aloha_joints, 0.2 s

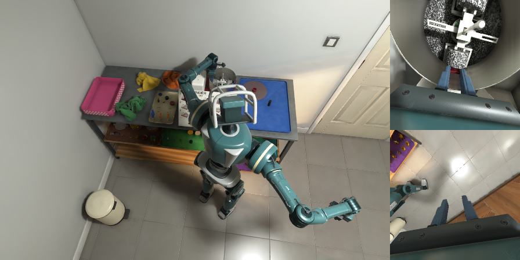R joints 81 120 -98 89 -85 74 -37, 150 -675 149, 0 0 -100, 10 -99 0, 33. L joints 71 64 -69 68 80 -90 -52, 498 507 164, 0 1 -100, -82 -57 0, 23. Torso joints 492. Base. Camera -551 -344 1578, 36 38 -85, 67 -74 -4
[1.238, 1.113, -1.204, 1.185, 1.404, -1.579, -0.913, 0.21, 1.412, 2.094, -1.709, 1.561, -1.483, 1.298, -0.652, 0.30, 0.492, 0.000, 0.000, 0.000]

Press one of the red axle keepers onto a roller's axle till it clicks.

[1.236, 1.113, -1.203, 1.184, 1.404, -1.578, -0.915, 0.35, 1.412, 2.094, -1.710, 1.561, -1.483, 1.297, -0.652, 0.30, 0.492, 0.000, 0.000, 0.000]
